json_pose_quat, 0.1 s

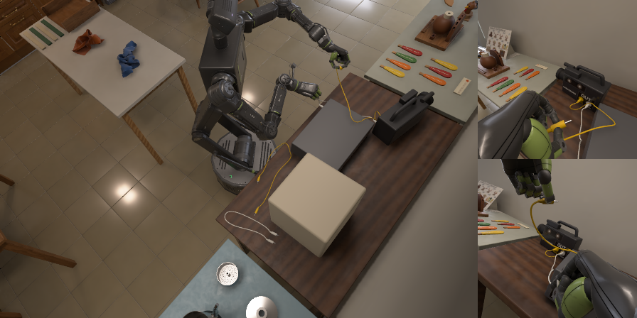R 489 52 126, 48 19 -85, 85 -33 40, 0, tips 21 44 80, 17 49 125, 6 44 74, -10 40 66, -22 39 60. L 595 104 258, 15 -59 -79, -97 -26 1, 0, tips 17 -35 106, 19 -56 108, 7 -45 63, -10 -43 56, -22 -42 51. Base. Camera 395 -1108 1501, -18 46 -87, 98 13 -14
{"right": {"position": [0.489, 0.052, 0.126], "rotation": [0.068, 0.773, 0.574, 0.261], "gripper": 0.000, "thumb": [0.021, 0.044, 0.080], "index": [0.017, 0.049, 0.125], "middle": [0.006, 0.044, 0.074], "ring": [-0.010, 0.040, 0.066], "little": [-0.022, 0.039, 0.060]}, "left": {"position": [0.595, 0.104, 0.258], "rotation": [0.200, 0.751, -0.576, 0.256], "gripper": 0.000, "thumb": [0.017, -0.035, 0.106], "index": [0.019, -0.056, 0.108], "middle": [0.007, -0.045, 0.063], "ring": [-0.010, -0.043, 0.056], "little": [-0.022, -0.042, 0.051]}, "base": [0.000, 0.000, 0.000]}

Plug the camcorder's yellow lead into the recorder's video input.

{"right": {"position": [0.461, 0.007, 0.158], "rotation": [0.079, 0.791, 0.543, 0.268], "thumb": [0.022, 0.044, 0.081]}, "left": {"position": [0.593, 0.106, 0.258], "rotation": [0.199, 0.751, -0.576, 0.256], "thumb": [0.019, -0.047, 0.100], "index": [0.022, -0.042, 0.098], "middle": [0.007, -0.045, 0.062], "little": [-0.021, -0.042, 0.051]}, "base": [0.000, 0.000, 0.001]}
